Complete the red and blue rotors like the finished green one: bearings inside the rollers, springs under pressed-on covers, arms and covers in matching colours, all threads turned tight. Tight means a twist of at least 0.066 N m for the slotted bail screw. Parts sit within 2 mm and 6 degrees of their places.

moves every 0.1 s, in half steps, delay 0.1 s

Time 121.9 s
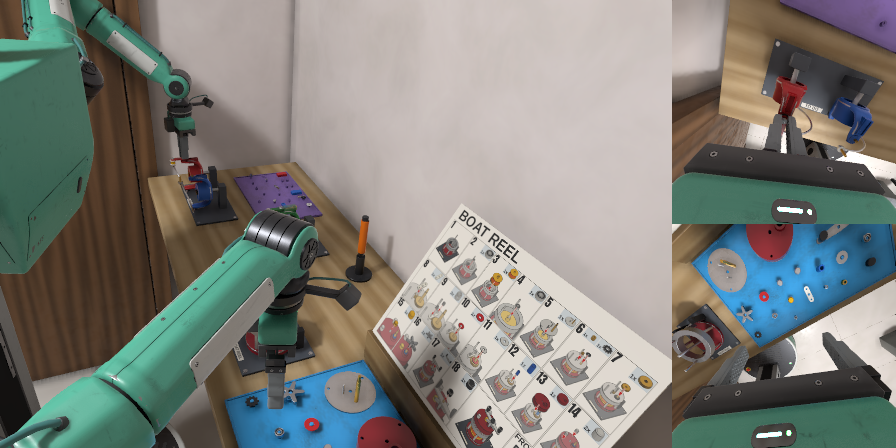C530 R490638376499600500506500400110e442596296 L397655594500600500545500411008e327540578

L497498499501614502500
L497498499501612502500
L497498499500614500500
L497498499500614500500e493508500
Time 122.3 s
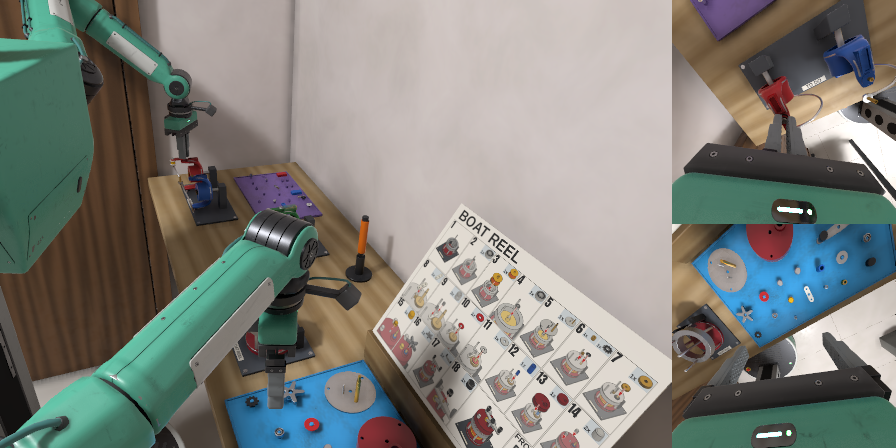C530 R490638376499600500506500400110e442596296 L397655594499600500466500406008e327541578

L497498499500614500500
L496498498500612500500
L496498498500614500500
L496498498500614500500e496506500
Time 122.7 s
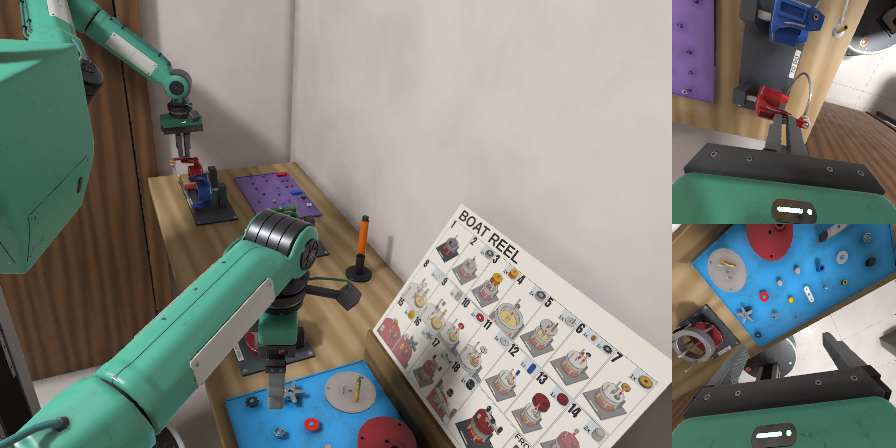C530 R490639376499600500506500400110e442596296 L397655594500600500408499460008e326543578

L496498498500614500500
L496498498500614500500
L496498498500614500500e498506501
L496498498500614500500
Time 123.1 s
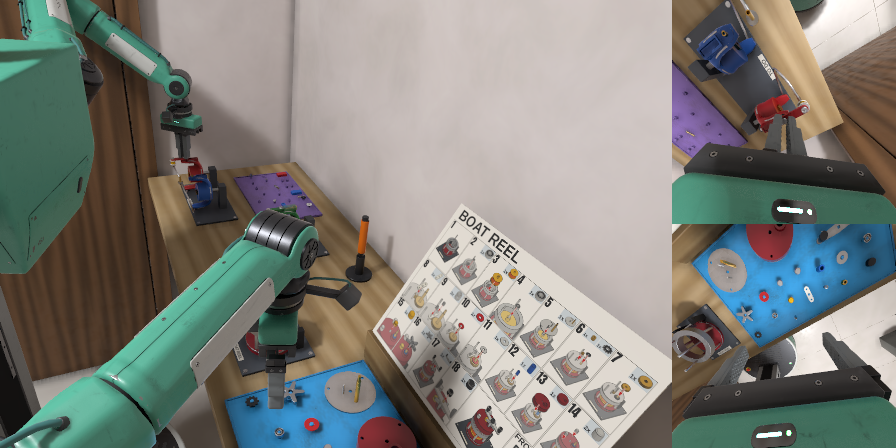C530 R490639376499600500506500400110e442596296 L398655594500600500408500540008e325543578

L496498498500606500500
L496498498501570502500
hold
hold
